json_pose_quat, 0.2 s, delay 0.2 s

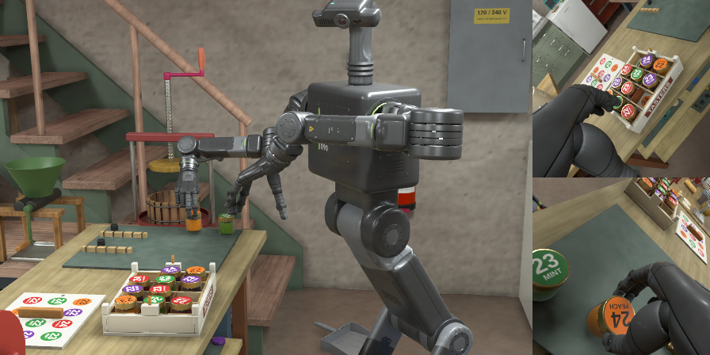R 229 -615 78, 0 0 -100, 44 90 0, 44, tips 15 16 124, 24 74 126, 7 76 125, -10 40 63, -21 39 57. L 346 146 292, 0 0 -100, -57 82 0, 96, tips 15 12 123, 21 -106 124, 4 -106 125, -13 -107 122, -28 -104 102. Base. Camera 1010 1564 740, -42 -88 -23, -90 44 -2
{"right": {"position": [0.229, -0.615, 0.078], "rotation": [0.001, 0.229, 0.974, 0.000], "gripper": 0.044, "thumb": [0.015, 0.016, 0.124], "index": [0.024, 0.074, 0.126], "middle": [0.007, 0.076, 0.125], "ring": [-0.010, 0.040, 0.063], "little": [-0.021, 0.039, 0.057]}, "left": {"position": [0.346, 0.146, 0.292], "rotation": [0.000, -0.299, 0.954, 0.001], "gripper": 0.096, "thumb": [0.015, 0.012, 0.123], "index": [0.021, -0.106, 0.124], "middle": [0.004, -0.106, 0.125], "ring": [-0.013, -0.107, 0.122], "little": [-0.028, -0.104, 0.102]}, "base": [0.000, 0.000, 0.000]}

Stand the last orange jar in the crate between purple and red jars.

{"right": {"position": [0.254, -0.581, 0.152], "rotation": [0.002, 0.158, 0.987, 0.001], "gripper": 0.029, "thumb": [0.017, 0.043, 0.118], "index": [0.022, 0.059, 0.123], "middle": [0.005, 0.062, 0.121], "ring": [-0.010, 0.040, 0.059], "little": [-0.021, 0.039, 0.053]}, "left": {"position": [0.345, 0.147, 0.292], "rotation": [0.000, -0.299, 0.954, 0.000]}}
